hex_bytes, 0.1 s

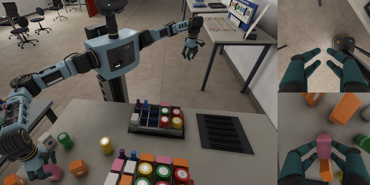R -427 608 236, 0 100 0, -7 0 100, 30, tips 19 -23 130, 19 24 131, -19 24 131, -19 -23 130. L 320 472 894, 0 100 0, -82 0 -57, 14, tips 18 15 131, 19 -15 131, -19 -16 131, -19 15 131. Base. Camera 703, -4 66 75, 100 6 0

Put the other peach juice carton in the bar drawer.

7CB82A6F58067FE7C7DCB800800800800800800800800800800800800800800800800800800E00800800800800800800800800800800800800800800800
